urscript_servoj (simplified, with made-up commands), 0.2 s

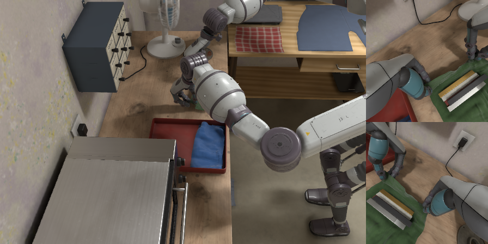R joints 100 54 -82 99 68 -58 43, 779 -222 877, -17 14 -97, 98 17 -15, 0, tips 20 52 154, 28 66 156, 5 63 154. L joints 94 23 -69 83 61 -80 48, 798 -35 871, -37 -10 -93, -92 18 34, 12, tips 22 -41 153, 30 -73 155, 6 -73 154. Torso joints 435. Base. Camera 700 984 1855, 9 -67 -74, -100 -9 -4
right: servoj([1.7418, 0.9434, -1.4255, 1.7297, 1.1800, -1.0071, 0.7442])
right: rq_move(255)
right: set_thumb([0.020, 0.052, 0.154])
right: set_index([0.028, 0.066, 0.156])
right: set_middle([0.005, 0.063, 0.154])
left: servoj([1.6358, 0.3997, -1.2004, 1.4505, 1.0604, -1.3998, 0.8363])
left: rq_move(229)
left: set_thumb([0.022, -0.041, 0.153])
left: set_index([0.030, -0.073, 0.155])
left: set_middle([0.006, -0.073, 0.154])
set_torso([0.435])
set_base([0.000, 0.000, 0.0000])

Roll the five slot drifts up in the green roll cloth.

right: servoj([1.7423, 0.9432, -1.4256, 1.7294, 1.1800, -1.0080, 0.7434])
right: set_thumb([0.023, 0.076, 0.144])
right: set_index([0.029, 0.047, 0.148])
right: set_middle([0.006, 0.056, 0.150])
left: servoj([1.6258, 0.4166, -1.1971, 1.4862, 1.0429, -1.3861, 0.8521])
left: rq_move(248)
left: set_thumb([0.022, -0.046, 0.153])
left: set_index([0.030, -0.068, 0.155])
left: set_middle([0.006, -0.068, 0.154])
